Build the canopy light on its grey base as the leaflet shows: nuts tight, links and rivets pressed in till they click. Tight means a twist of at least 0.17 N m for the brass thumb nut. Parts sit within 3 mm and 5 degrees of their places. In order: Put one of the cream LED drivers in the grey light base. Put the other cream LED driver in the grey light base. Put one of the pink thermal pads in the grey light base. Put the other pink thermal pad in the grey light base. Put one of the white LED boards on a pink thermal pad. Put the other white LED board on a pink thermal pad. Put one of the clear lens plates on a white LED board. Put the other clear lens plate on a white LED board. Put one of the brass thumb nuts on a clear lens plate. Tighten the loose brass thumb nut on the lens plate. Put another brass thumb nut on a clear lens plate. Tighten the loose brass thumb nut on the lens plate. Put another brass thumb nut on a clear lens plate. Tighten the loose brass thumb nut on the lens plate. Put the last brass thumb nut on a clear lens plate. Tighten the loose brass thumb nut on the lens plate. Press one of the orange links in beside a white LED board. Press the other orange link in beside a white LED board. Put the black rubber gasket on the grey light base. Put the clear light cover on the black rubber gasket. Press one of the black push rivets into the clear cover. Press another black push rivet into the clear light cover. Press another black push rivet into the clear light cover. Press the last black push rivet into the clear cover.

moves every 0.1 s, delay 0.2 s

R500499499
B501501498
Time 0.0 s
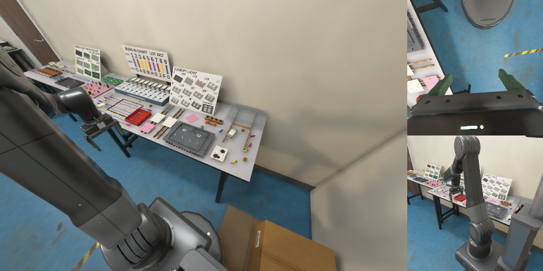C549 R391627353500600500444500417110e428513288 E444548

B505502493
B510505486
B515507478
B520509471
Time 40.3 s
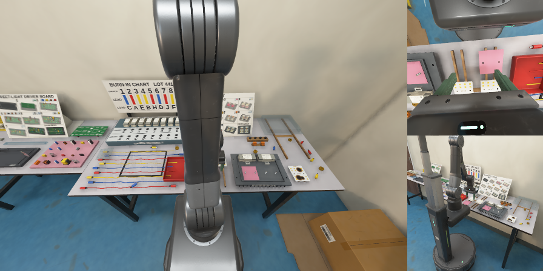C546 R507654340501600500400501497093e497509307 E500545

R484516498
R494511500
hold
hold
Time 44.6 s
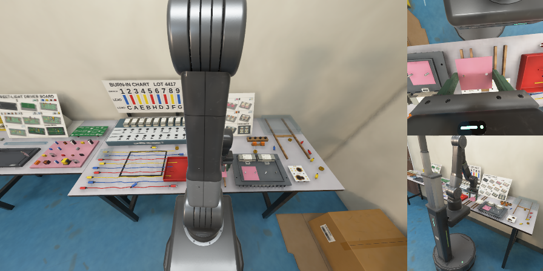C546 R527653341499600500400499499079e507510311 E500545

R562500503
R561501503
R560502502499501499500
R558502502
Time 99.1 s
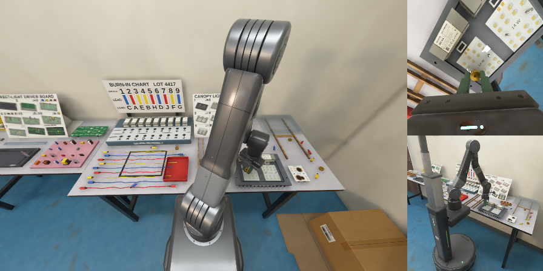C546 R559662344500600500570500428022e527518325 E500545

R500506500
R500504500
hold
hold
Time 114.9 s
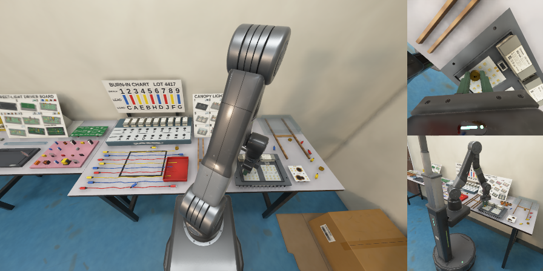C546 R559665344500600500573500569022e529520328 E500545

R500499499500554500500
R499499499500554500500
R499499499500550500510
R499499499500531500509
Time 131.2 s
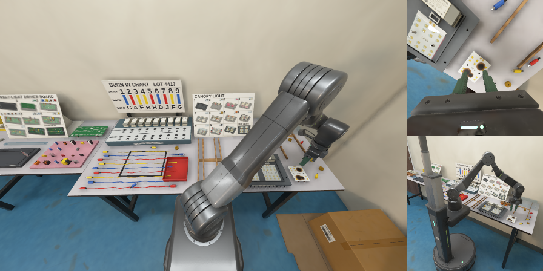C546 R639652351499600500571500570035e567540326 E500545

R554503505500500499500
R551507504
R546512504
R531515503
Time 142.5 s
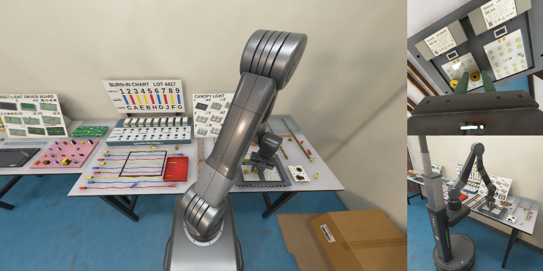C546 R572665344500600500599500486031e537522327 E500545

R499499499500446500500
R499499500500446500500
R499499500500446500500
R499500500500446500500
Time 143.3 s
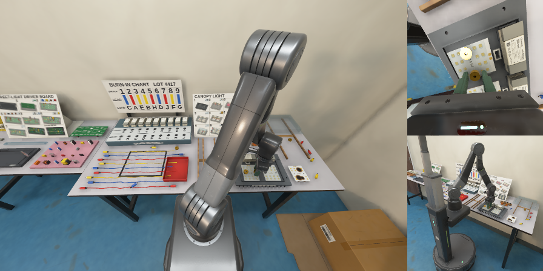C546 R572665344500600500504500600031e536522327 E500545

R499500500500446500500
R499500499500446500500
R499499499500446500500
R499499500500446500500
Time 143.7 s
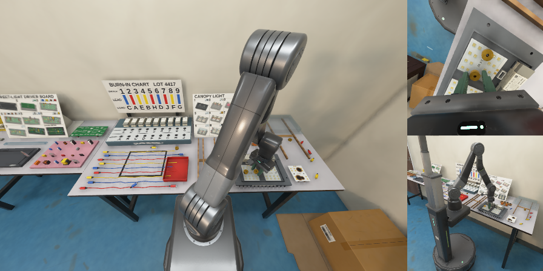C546 R572665343500600500428500570031e537522327 E500545

R499499500500446500500
R499500499500446500500
R500500499500446500500
R499499499500446500500
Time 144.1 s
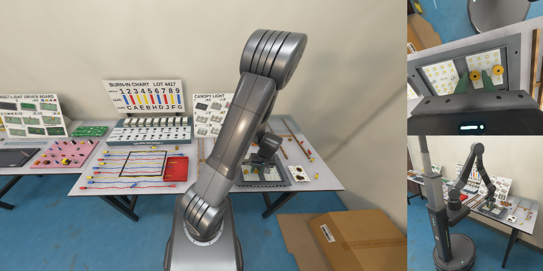C546 R572664344500600500400500494031e537522327 E500545

R499499500500446499500
R499499500500446499500
R499500500500446500500
R499500499500446500500
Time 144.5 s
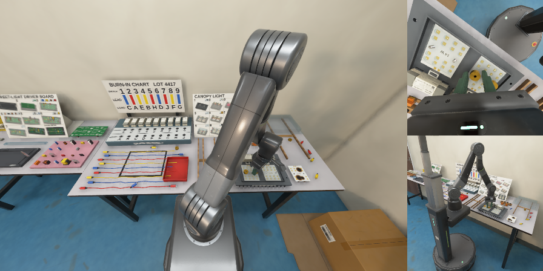C546 R572664344500600500438500422031e536522327 E500545

R499499499500446500500
R499499500500446500500
R500499500500446500500
R500500499500449500484
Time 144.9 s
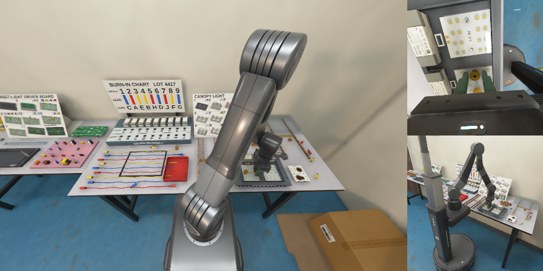C546 R572664344500600500516500401031e536522327 E500545

R499500499500469500500
R499499500500490500500
R499499500
hold
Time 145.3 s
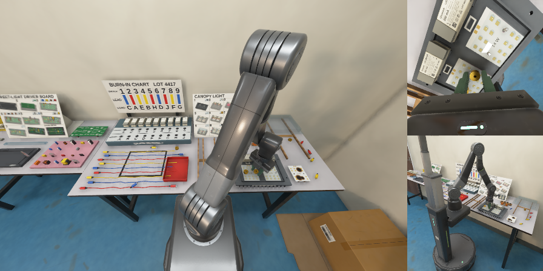C546 R572665343500600499561500421022e537522327 E500545

hold
R499499500500500500491
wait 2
R499499500500523500500
R499499500500547499500
R499499500500554499500
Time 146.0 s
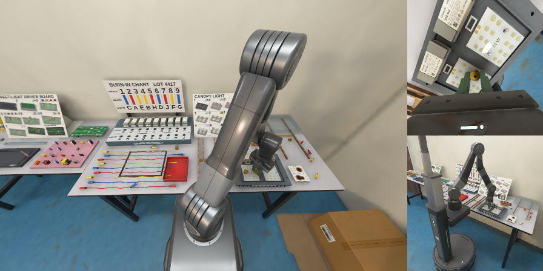C546 R572665344500600499549500413022e537522327 E500545

R499499500500554500500
R499499500500554500500
R499499500500554500500
R499499500500554500500
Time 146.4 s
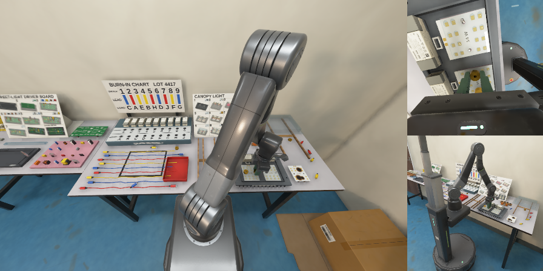C546 R572665344500600499468499405022e537522327 E500545

R499499500500554499500
R499499500500554500500
R499499500500554500500
R499499500500554499500
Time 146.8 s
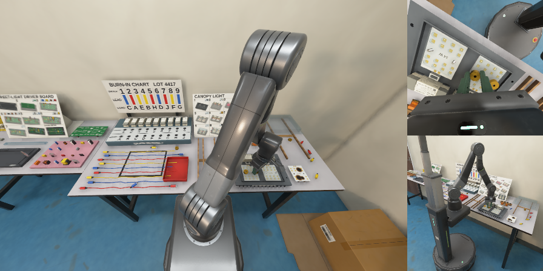C546 R572665344500600500405500470022e537522327 E500545

R499499500500555500500
R499499500500555500500
R499499500500554499500
R499499500500554500500
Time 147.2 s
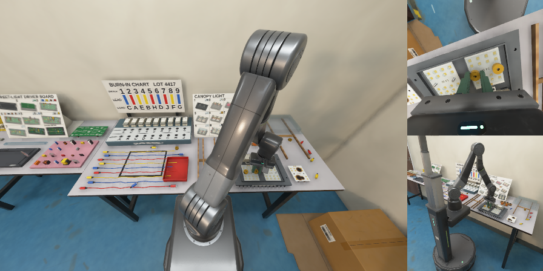C546 R572665344500600500409500542022e537522327 E500545

R499499500500554500500
R499499500500554499500
R499499500500554500500
R499499500500554500500
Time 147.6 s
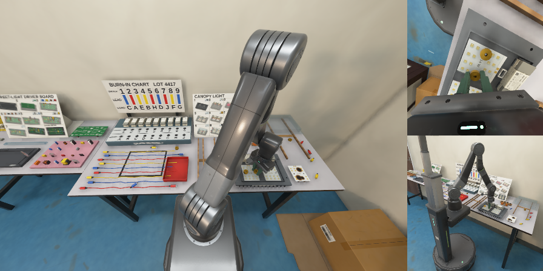C546 R572665344500600500480500598022e537522327 E500545

R499499500500554500500
R499499500500554500500
R499499500500555499500
R499499500500555500500
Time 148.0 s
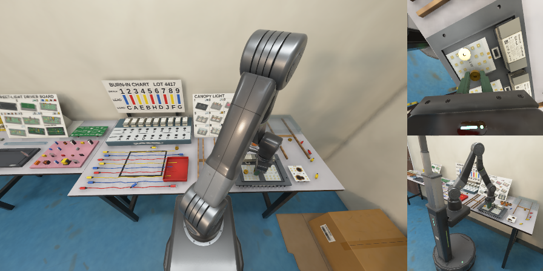C546 R572665344500600500559500580022e537522327 E500545

R499499500500554500500
R499499500500554499500
R499499500500550500510
R499499500500531500509
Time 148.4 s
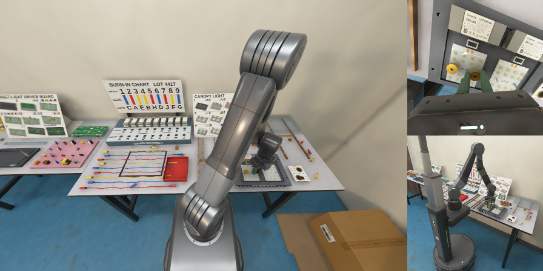C546 R572665344500600500598500520022e537522327 E500545

hold
hold
R499499499500496499500
R499500499500477500500
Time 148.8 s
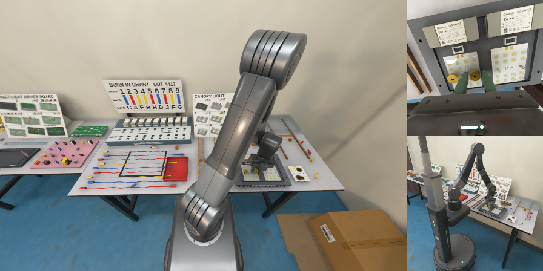C546 R572665344500600500600500493031e537522327 E500545

R499500499500456500500
R500500500500447500500
R499499500500446500500
R499499499500446500500
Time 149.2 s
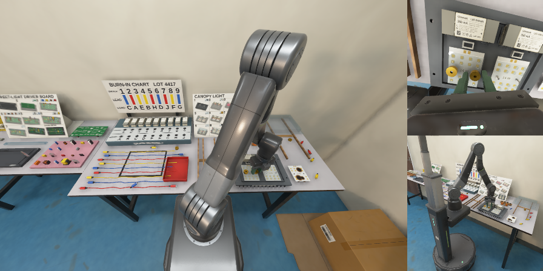C546 R572665344500600500588500547031e537522327 E500545

R499499499500446500500
R499500500500446500500
R499500500500446500500
R499499499500446500500
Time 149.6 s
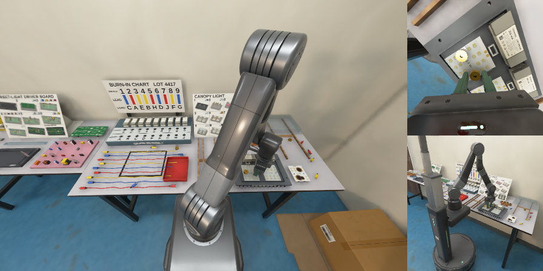C546 R572665344500600500525500597031e537522327 E500545

R499499499500446500500
R499500499500446500500
R499500500500446500500
R500499500500446500500
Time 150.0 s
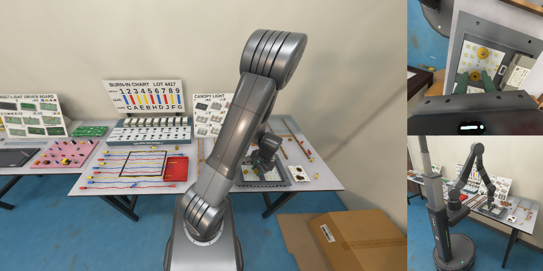C546 R572665343500600500444500583031e537522327 E500545

R500499500500446500500
R499499499500446500500
R499500499500446499500
R499500499500446499500
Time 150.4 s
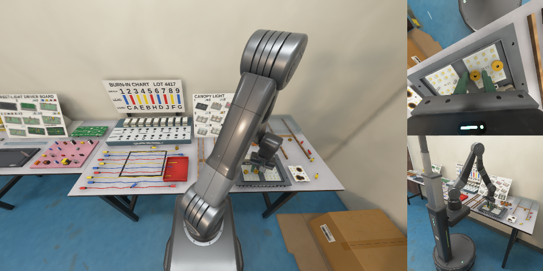C546 R572665343500600500400500504031e537522327 E500545

R499499500500446500500
R499499500500446500500
R499500499500446500500
R499500499500446500500
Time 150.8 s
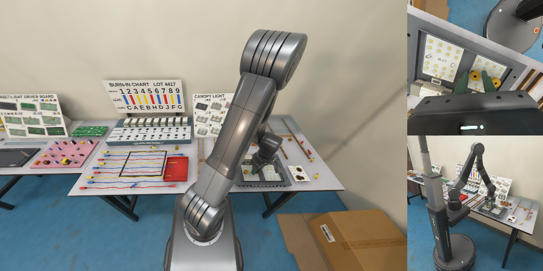C546 R572665344500600500423500436031e537522327 E500545

R500499500500446500500
R499499500500446499500
R499499500500446499500
R499499499500446500500
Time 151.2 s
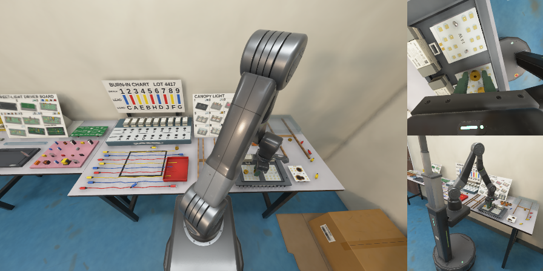C546 R572665344500600500496500400031e537522327 E500545

R499500499500450500483
R499500500500469500500
hold
R500499500500499500500
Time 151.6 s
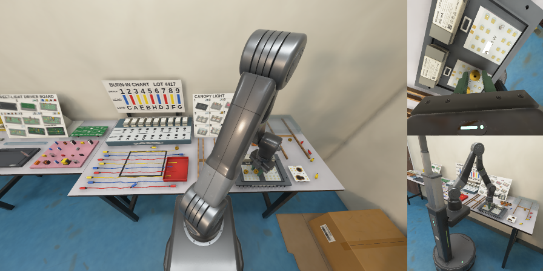C546 R572665343500600500560500420031e537522327 E500545

hold
hold
R499499499500500500491
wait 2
R499499499500523500500
R499499499500546500500
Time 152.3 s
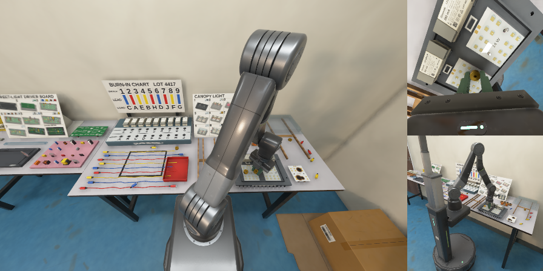C546 R572665343500600499557500418022e537522327 E500545

R499499499500553500500
R499499499500554500500
R499499499500555500500
R499499499500554500500
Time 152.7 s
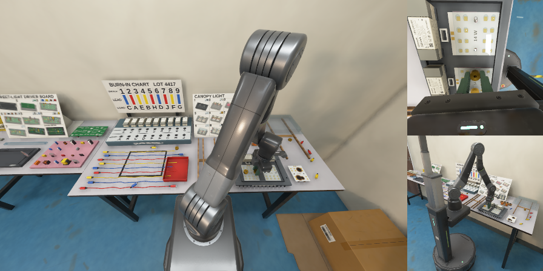C546 R572665343500600500489500401022e537522327 E500545

R499499499500554500500
R499499499500554499500
R499499499500554499500
R499499499500554500500
